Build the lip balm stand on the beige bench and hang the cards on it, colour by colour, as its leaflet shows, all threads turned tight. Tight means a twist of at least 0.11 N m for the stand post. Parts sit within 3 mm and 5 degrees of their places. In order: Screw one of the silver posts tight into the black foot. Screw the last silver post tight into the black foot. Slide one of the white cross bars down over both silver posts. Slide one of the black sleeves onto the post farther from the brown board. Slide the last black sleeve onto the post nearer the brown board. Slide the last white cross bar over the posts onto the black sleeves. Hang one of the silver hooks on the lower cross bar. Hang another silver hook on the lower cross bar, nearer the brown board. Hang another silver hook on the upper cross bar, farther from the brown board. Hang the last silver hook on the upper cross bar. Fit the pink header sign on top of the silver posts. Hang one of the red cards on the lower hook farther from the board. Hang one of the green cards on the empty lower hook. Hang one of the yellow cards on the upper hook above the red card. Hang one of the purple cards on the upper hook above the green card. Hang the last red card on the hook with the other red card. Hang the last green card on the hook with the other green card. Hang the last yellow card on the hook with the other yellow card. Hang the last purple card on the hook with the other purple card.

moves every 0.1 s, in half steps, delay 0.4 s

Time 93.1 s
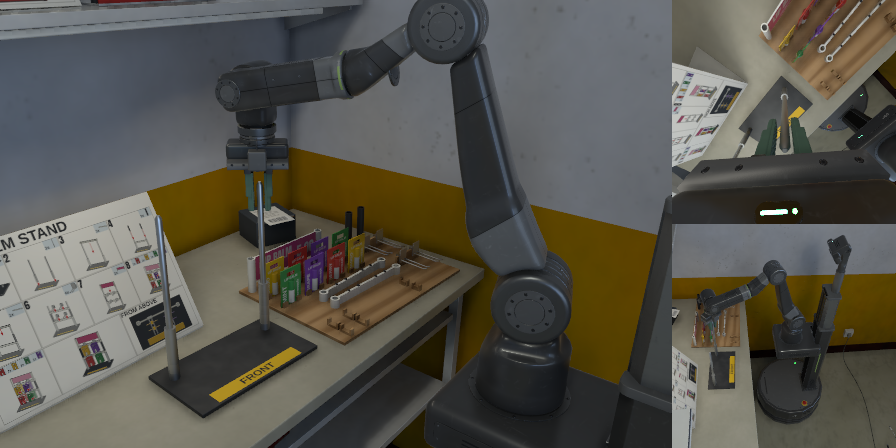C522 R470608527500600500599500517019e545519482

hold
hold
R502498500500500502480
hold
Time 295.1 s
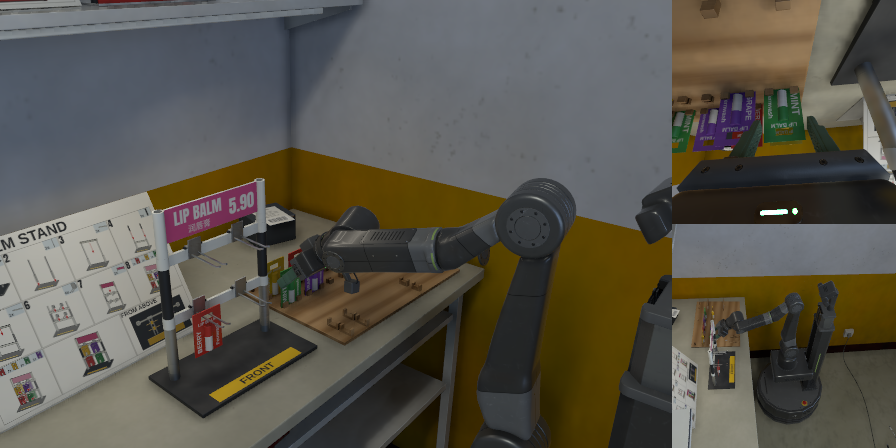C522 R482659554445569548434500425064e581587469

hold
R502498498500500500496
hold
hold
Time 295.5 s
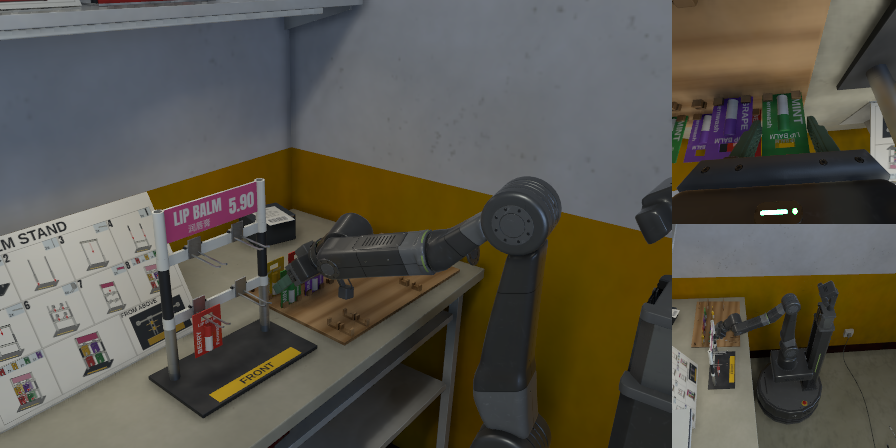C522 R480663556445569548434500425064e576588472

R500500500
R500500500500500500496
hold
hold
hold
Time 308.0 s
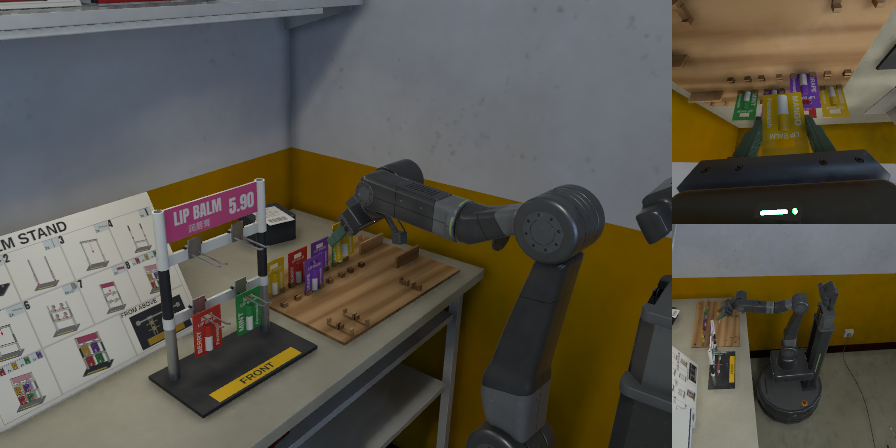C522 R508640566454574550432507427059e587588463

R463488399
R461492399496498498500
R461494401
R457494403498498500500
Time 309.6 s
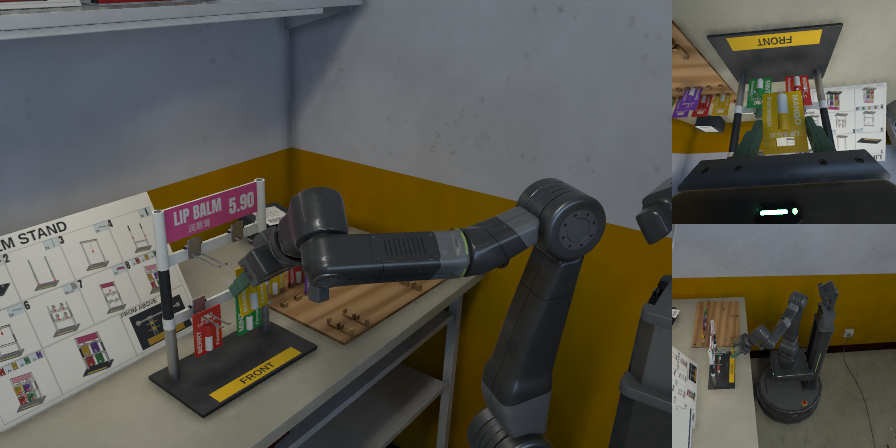C522 R467625484448570548434502425059e589588469

hold
hold
hold
hold
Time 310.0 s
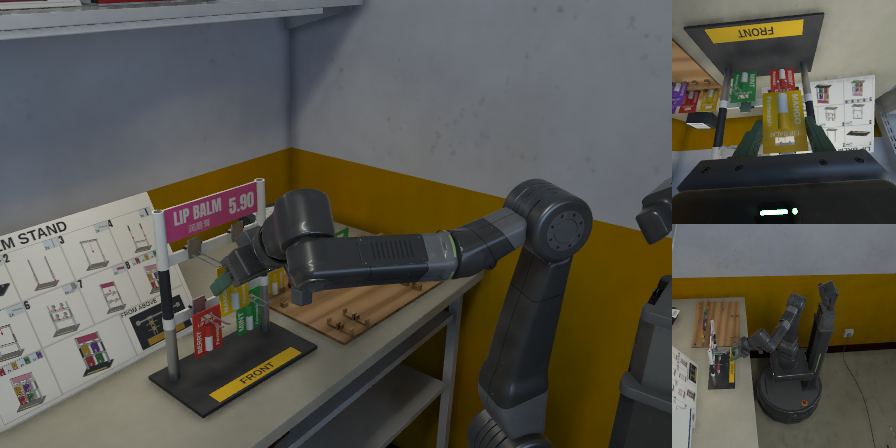C522 R462623481445568549434500425059e584587468

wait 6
R492496510502502504500
R481496519
R477500525502500504500
R475500525
R471500527502500502500
R467502531
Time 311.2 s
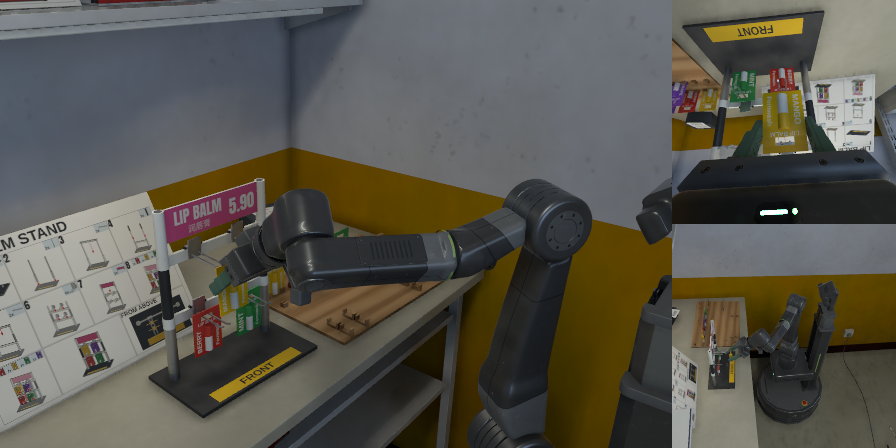C522 R461623482445567549434500425059e583587467

R465502535
R465500533
R475500523
R485502516
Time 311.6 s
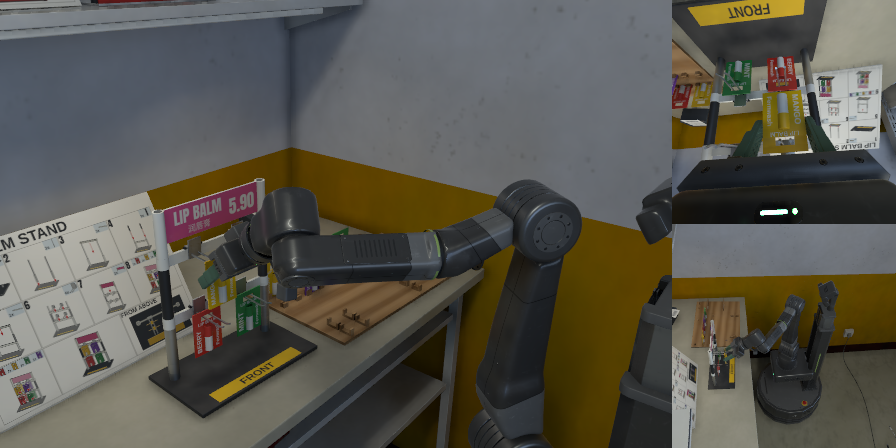C522 R455623487443566550434500425059e579588466

hold
R500500502
hold
hold
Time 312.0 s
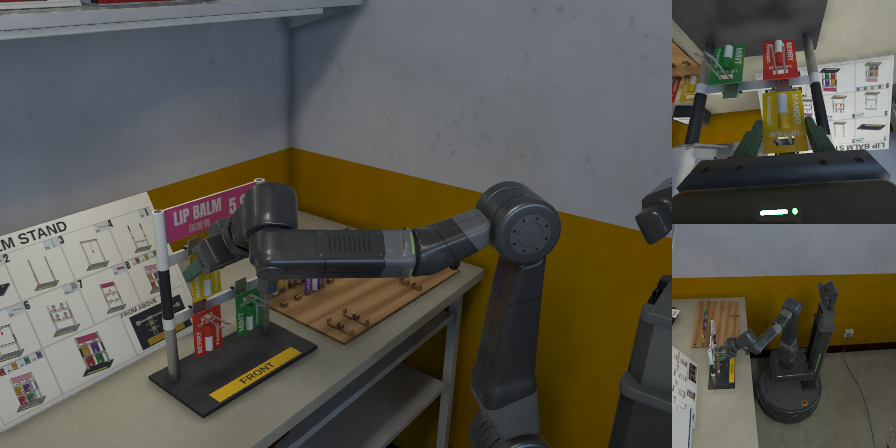C522 R448624494444566550434500425059e572588466

hold
hold
hold
R502498502500500500510
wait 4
R500500500
hold
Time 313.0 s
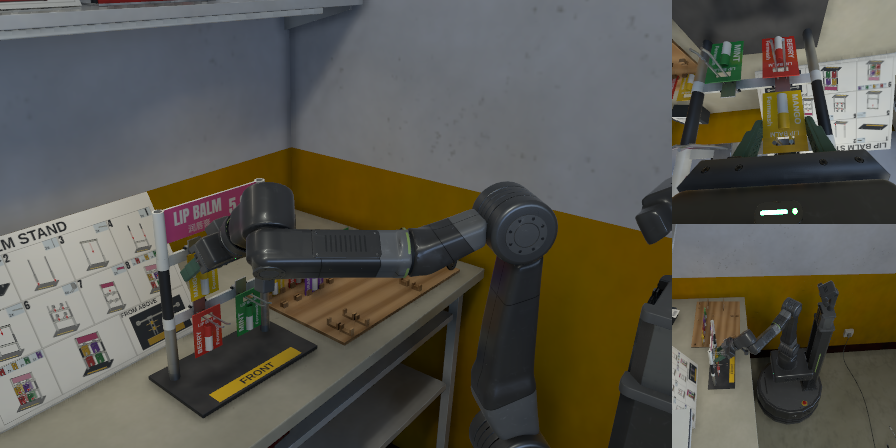C522 R447624495443566550434500425059e571588466

hold
hold
R510490494
R521482485
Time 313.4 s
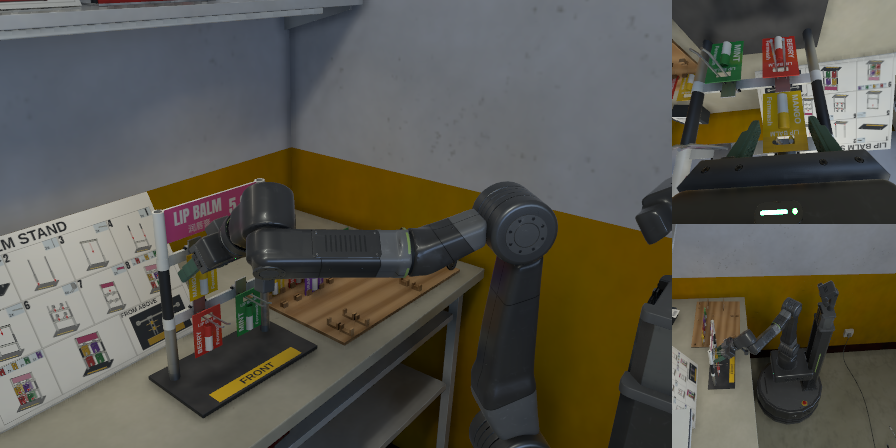C522 R447624494443566550434500425069e571588466

R537476467
R554478454
R566486450
R569500458498500500496
R568514492
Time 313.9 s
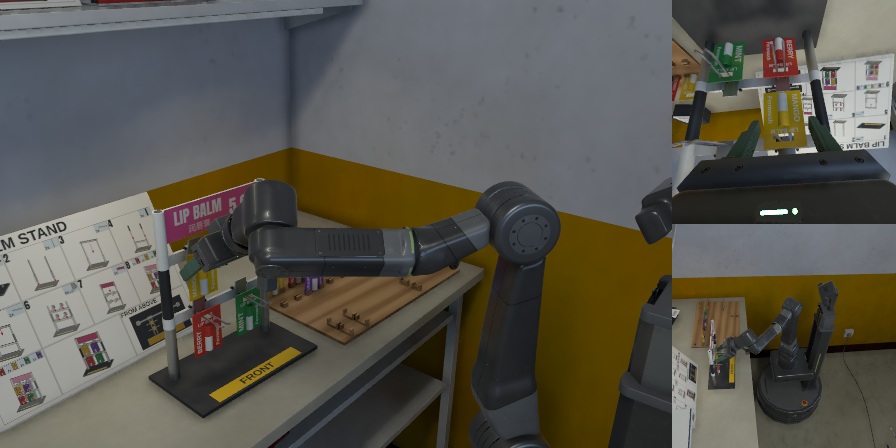C522 R449622493443565550434500425069e573588466

R565526532
R556532564
R549536580500500498500
R543538587
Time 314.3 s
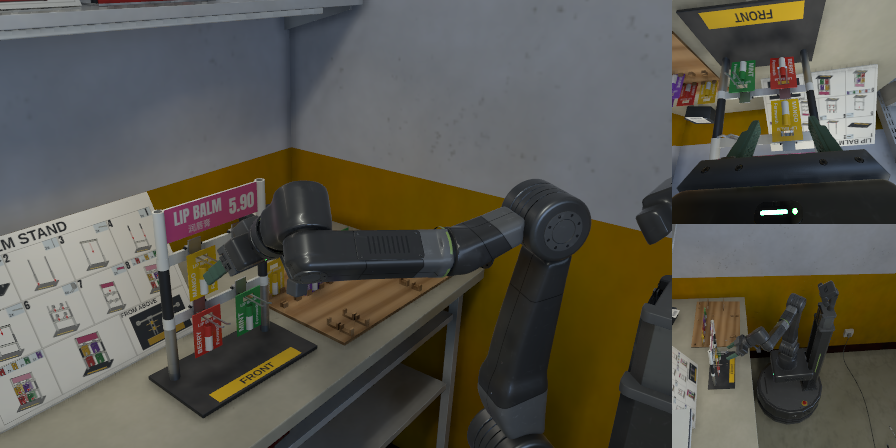C522 R462619483443565550434500425069e585587468

R539536591498502498500
R539534591
R539534591500500498500
R537532593500500496500
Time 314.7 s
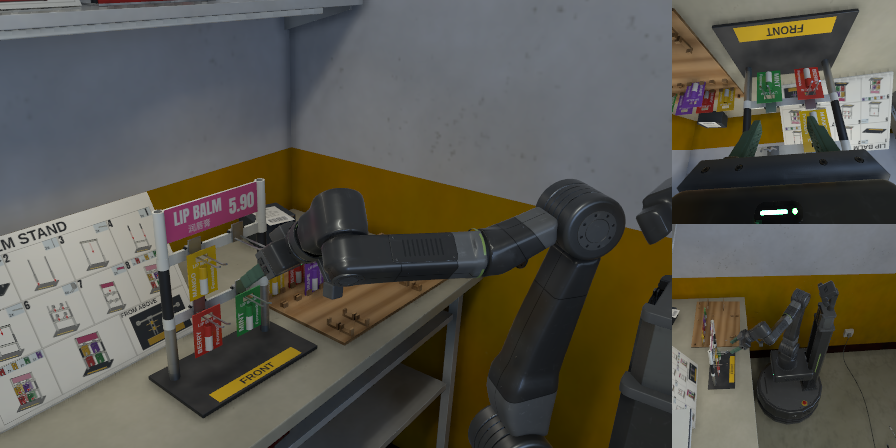C522 R475626495443566550434500425065e599589470

R535532595498500496500
R533532595
R533532595
R533532595
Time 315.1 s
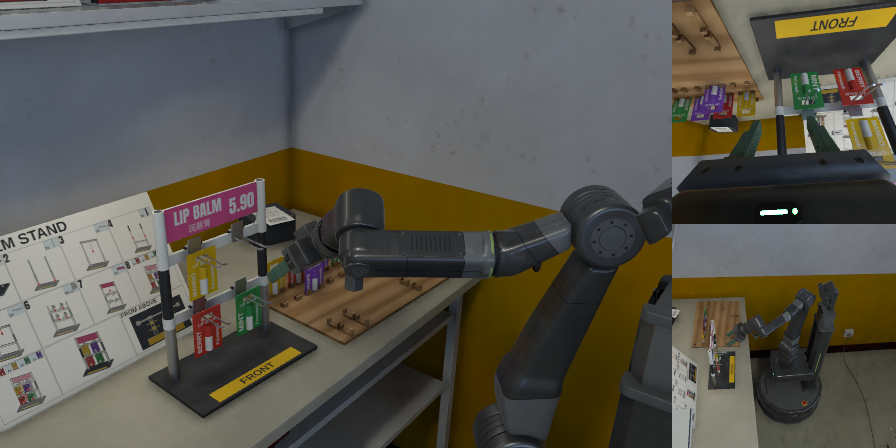C522 R483634515444567549434500425065e605590466

R533530595500500500500
R531530593
R529528589
R524522573
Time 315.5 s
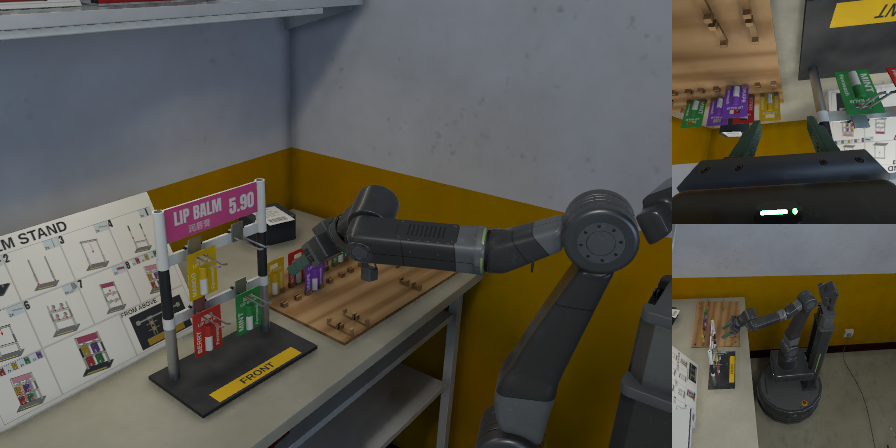C522 R491641536445568548434500425065e601589461

R516516553
R509510530
R504504514
R502500504
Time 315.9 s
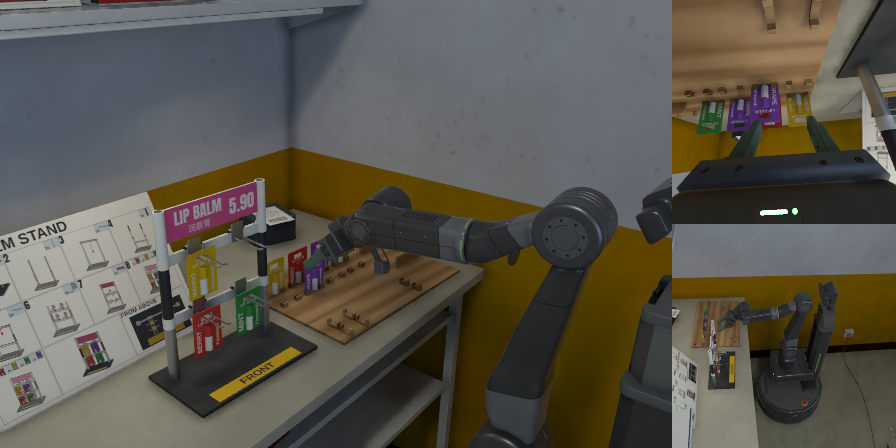C522 R498648556445568548434499425065e591588462

hold
hold
hold
hold
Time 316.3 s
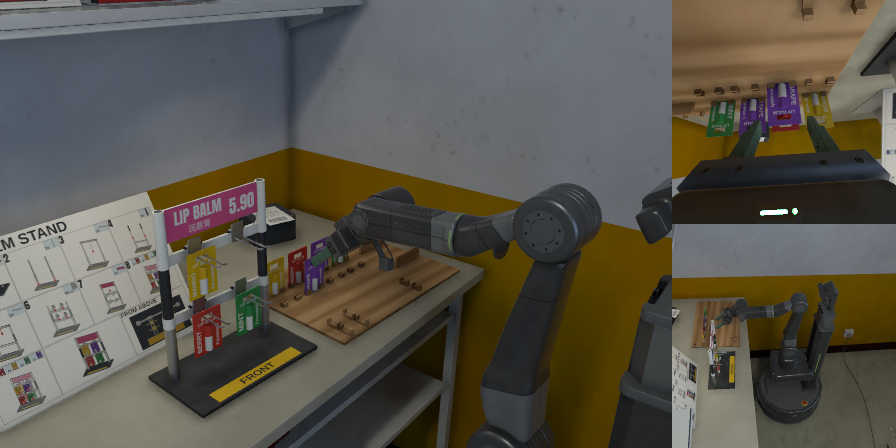C522 R500650564445568548434500425065e587588464

R500500498
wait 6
R494506504
R488516508
R481528515
R477536519
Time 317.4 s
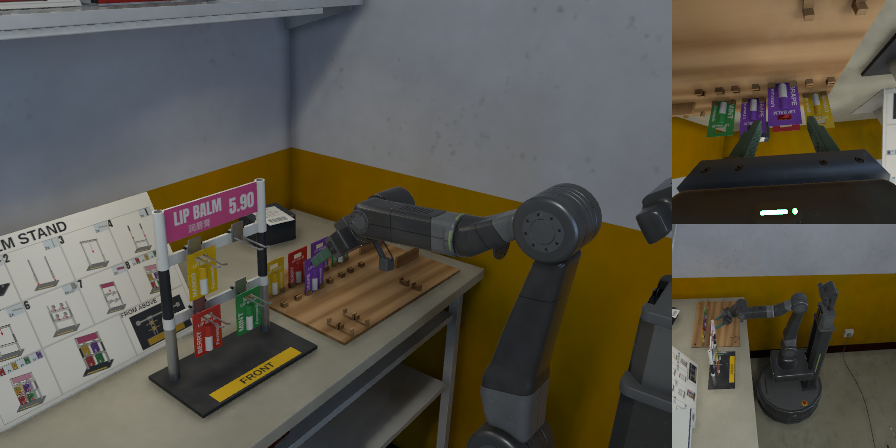C522 R500651564445568548434500425065e587588464

R477536519
R479532517
R484526513
R488520510
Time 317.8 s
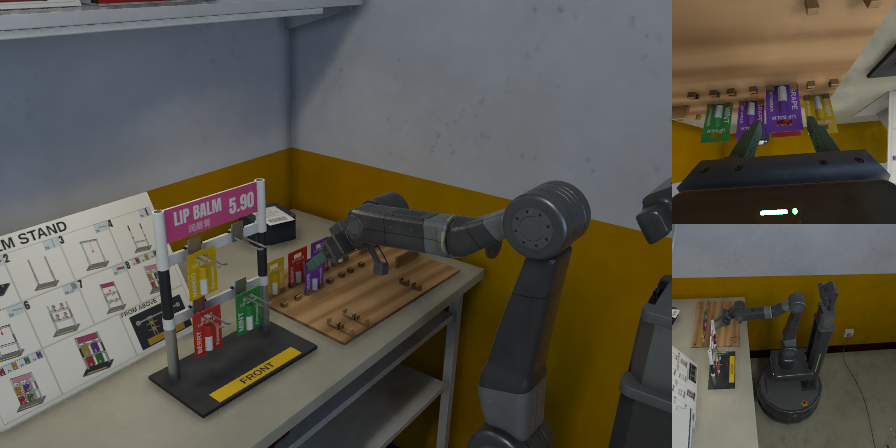C522 R497655566445568548434500425065e584587467

hold
R500502502
hold
R500498500502500500496
